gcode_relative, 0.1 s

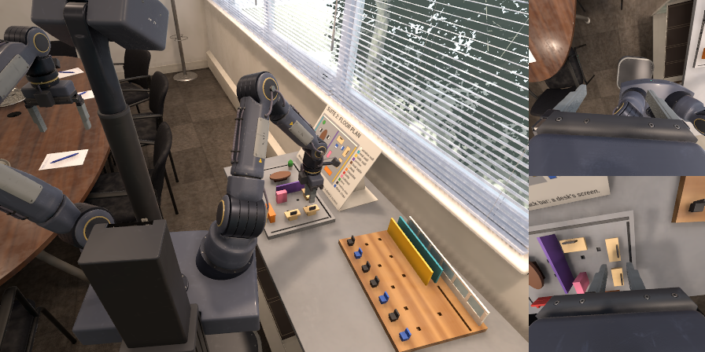R 354 -452 123, 0 0 -100, -98 -20 0, 34. L 277 270 513, 0 0 -100, 0 -100 0, 110. Base. Camera -568 -225 958, 79 -5 -62, -8 -100 -2

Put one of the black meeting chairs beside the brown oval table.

T1 G91 G1 X-19.9 Y-17.1 Z0.0 A-0.2 B0.0 C-0.3 S34.4
T2 G91 G1 X-0.1 Y-0.4 Z0.1
